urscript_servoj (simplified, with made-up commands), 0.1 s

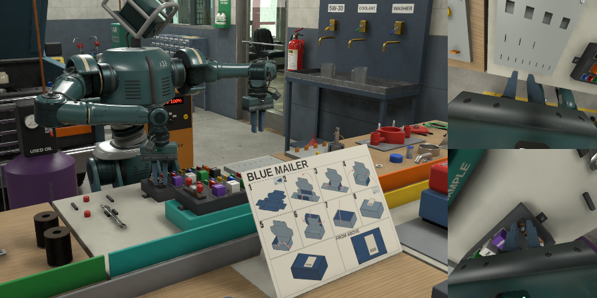R joints 83 35 -94 109 -98 84 -75, 413 -110 907, 0 0 -100, -50 -86 0, 17. L joints 79 78 -73 127 92 -96 47, 346 321 997, 0 0 -100, -2 -100 0, 20. Torso joints 406. Base. Camera 1672 -718 1431, -79 53 -29, 56 83 0
right: servoj([1.4513, 0.6149, -1.6409, 1.9041, -1.7139, 1.4732, -1.3146])
right: rq_move(216)
left: servoj([1.3792, 1.3672, -1.2708, 2.2085, 1.6038, -1.6812, 0.8203])
left: rq_move(208)
set_torso([0.406])
set_base([0.000, 0.000, 0.0000])

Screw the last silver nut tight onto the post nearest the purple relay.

right: servoj([1.4571, 0.6116, -1.6479, 1.9001, -1.7105, 1.4670, -1.5940])
right: rq_move(214)
set_base([0.000, 0.000, -0.0001])
